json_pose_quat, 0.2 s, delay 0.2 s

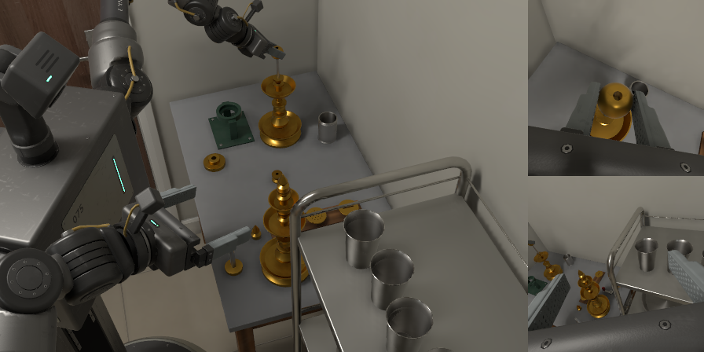R 392 -90 1432, 51 79 -35, 85 -53 5, 110. L 271 765 1084, 53 51 -68, 69 -72 0, 36. Base. Camera 626 -594 2112, -20 64 -74, 97 24 -5
{"right": {"position": [0.392, -0.090, 1.432], "rotation": [0.259, -0.711, -0.410, -0.509], "gripper": 0.110}, "left": {"position": [0.271, 0.765, 1.084], "rotation": [0.148, -0.850, -0.342, -0.373], "gripper": 0.036}, "base": [0.000, 0.000, 0.000]}

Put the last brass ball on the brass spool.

{"right": {"position": [0.392, -0.089, 1.432]}, "left": {"position": [0.271, 0.766, 1.028], "rotation": [0.149, -0.849, -0.342, -0.374], "gripper": 0.000}}
